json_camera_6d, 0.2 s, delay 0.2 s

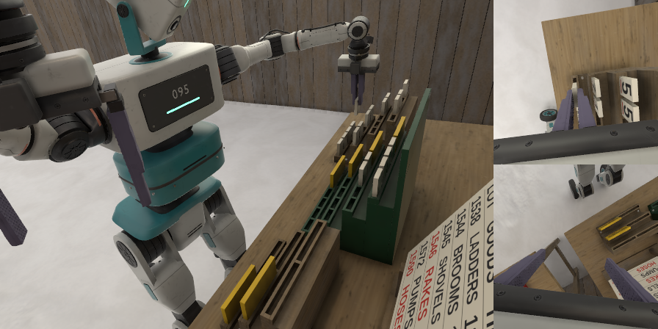R -188 53 369, 13 85 52, 93 -28 22, 128. L 409 -235 1194, 18 79 58, 85 18 -50, 9. Base. Camera 612, -13 -85 -52
{"right": {"position": [-0.188, 0.053, 0.369], "rotation": [-0.330, -0.454, 0.828, 0.935, -0.280, 0.220], "gripper": 0.128}, "left": {"position": [0.409, -0.235, 1.194], "rotation": [0.500, -0.586, 0.638, 0.846, 0.175, -0.503], "gripper": 0.009}, "base": [0.000, 0.000, 0.000]}

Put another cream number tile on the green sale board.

{"right": {"position": [-0.188, 0.053, 0.369], "rotation": [-0.330, -0.454, 0.827, 0.935, -0.280, 0.219], "gripper": 0.128}, "left": {"position": [0.381, -0.222, 1.112], "rotation": [0.499, -0.587, 0.638, 0.848, 0.178, -0.500], "gripper": 0.000}, "base": [0.000, 0.000, 0.000]}
